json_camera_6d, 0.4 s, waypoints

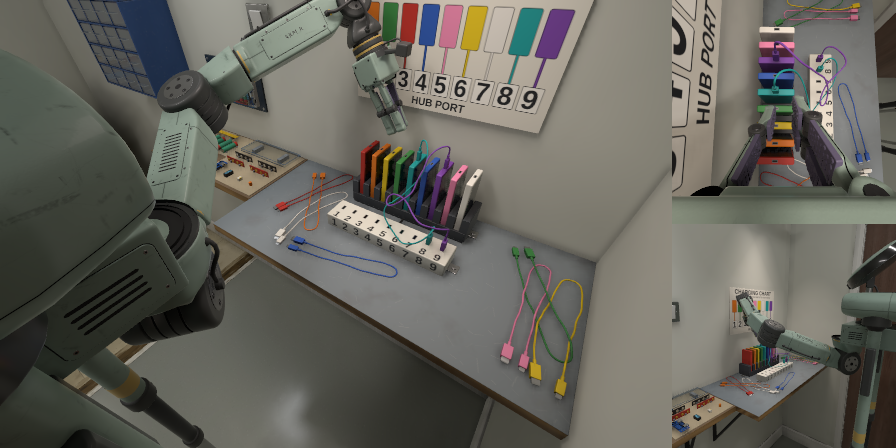R 138 -226 687, 44 83 34, -59 55 -59, 21. Base. Camera 534, -4 -75 -66
{"arm": {"position": [0.138, -0.226, 0.687], "rotation": [0.675, -0.059, -0.735, -0.590, 0.555, -0.587], "gripper": 0.021}, "base": [0.000, 0.000, 0.000]}

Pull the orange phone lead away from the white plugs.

{"arm": {"position": [0.056, -0.189, 0.654], "rotation": [0.745, 0.091, -0.661, -0.588, 0.557, -0.586], "gripper": 0.021}, "base": [0.000, 0.000, 0.000]}
